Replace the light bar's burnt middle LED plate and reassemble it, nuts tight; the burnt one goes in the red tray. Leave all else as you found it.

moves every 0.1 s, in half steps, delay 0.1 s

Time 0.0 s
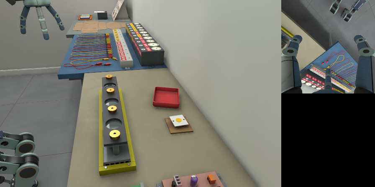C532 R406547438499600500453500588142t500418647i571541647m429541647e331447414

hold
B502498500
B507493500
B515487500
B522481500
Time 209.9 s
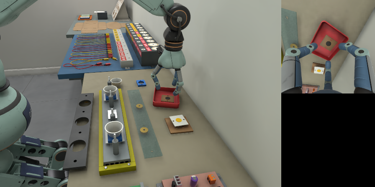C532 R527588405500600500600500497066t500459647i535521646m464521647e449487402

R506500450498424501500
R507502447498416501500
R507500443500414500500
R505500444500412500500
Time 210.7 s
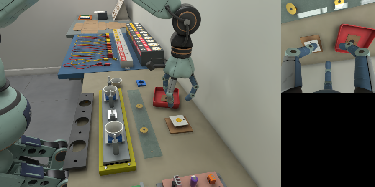C532 R529588382500600500535500594067t500459647i536521646m464521647e451489391

R506520454498428501500
R504522464500440500500
R502518474500458500500
R502510486499476498500
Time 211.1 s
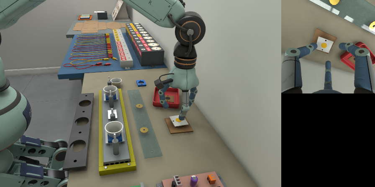C532 R530593372500600500485500599067t500459647i536521646m464521647e453493387

R502506495499488498500
hold
R500500500
hold
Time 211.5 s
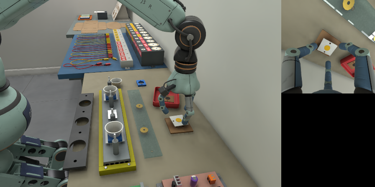C532 R531594371501600500477500597067t500459647i536521646m464521647e453493386

hold
hold
R500510496501502502500
R501520493
R502524495
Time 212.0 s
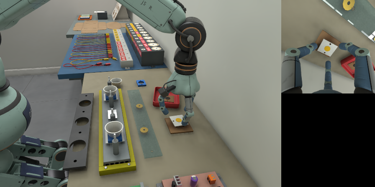C532 R530596370500600500478500598067t500459647i536521646m464521647e454495386

R501522497
R500516500
R500508500
R500504500
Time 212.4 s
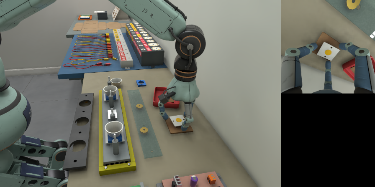C532 R531599370500600500478500598067t500459647i536521646m464521647e455497386

Rt500505500i496498500m504497500
hold
Rt500505500m504497500
Rt500505500i496498500m505498500
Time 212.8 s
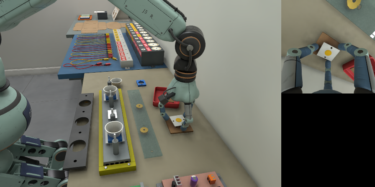C532 R531600370500600500478500598059t500463647i532519646m468518647e455497386

Rt500505500i496498500m505498500
Rt500505500i496498500m505498500
Rt500505500i501500500m500500499
Rt500502500i498499500m503498499
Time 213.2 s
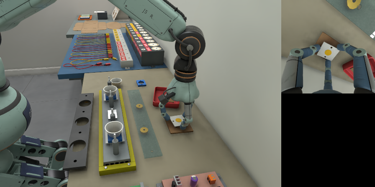C532 R531600370500600500478500598052t500468647i531518647m470517647e455497386

Rt500503499i495497499m506497498
Rt500501499i494497499
Rt500502499i494497499m506497499
Rm506498499
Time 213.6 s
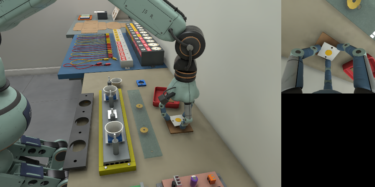C532 R531600370500600500478500598050t500469646i530517647m471516646e455497386

Rt500503499i494498499
R500498500
R500486500
R498470501
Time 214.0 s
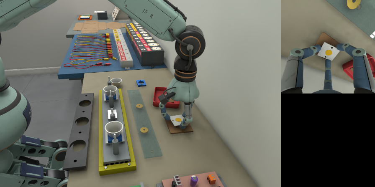C532 R531598370500600500478500598050t500470646i530517647m471516647e455496386

R493446499500506500500t500502500i494499499
R485426501498514501500
R476412501500522500500
R467414501501528502500
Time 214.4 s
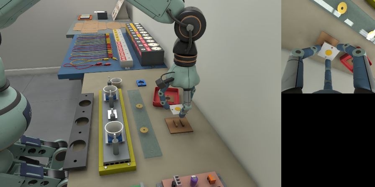C532 R528583370500600500487500599050t500470647i530518647m471516647e449487387

R460428500501532502500
R460452500501534502500
R460476500500536500500
R461492502500536500500m506499499
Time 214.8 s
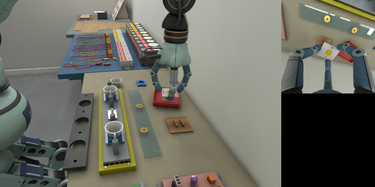C532 R519572370500600500513500599050t500470647i530518647m471516647e440476388

R461498502501534502500
R460500500501534502500
R458502501501534502500i494498498
R458500501500536500500
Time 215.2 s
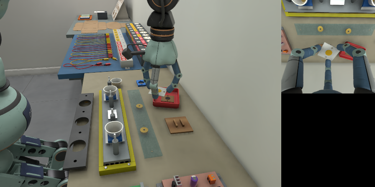C532 R510572371500600500538500592050t500470647i530518647m471517647e435470389

R460500500500536500500
R460500500500534500500
R460500500501534502500
R460500500501534502500
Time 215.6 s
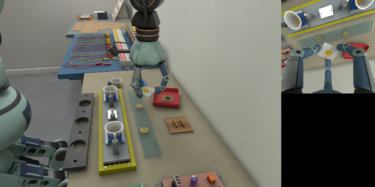C532 R501572371500600501562500578050t500470647i530518646m471517647e429465390

R461500502500534500500
R461500502500534500500t500501500
R458500501500536500500
R460500500500536500500
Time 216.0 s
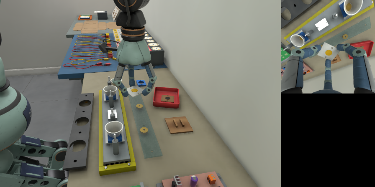C532 R492572371500600500580500560050t500470647i530518646m471517647e423461392

R458500501501536502500
R458500501501534502500
R460500500501534502500
R462500501500534500500
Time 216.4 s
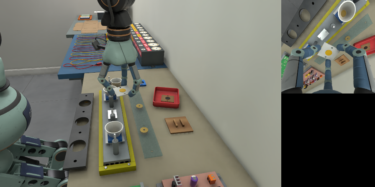C532 R483572371500600501593500536050t500469647i530518646m471517647e417457393

R467504501500528500500
R473512500501522502500
R485534501501514502500
R492552502500508500500
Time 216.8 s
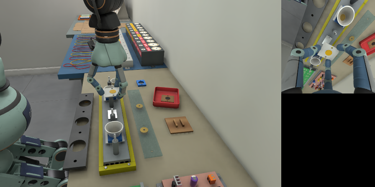C532 R477576372500600501598500519050t500469647i530518646m471517647e415456393

R496558500
R500552500
R500540500
R500530500
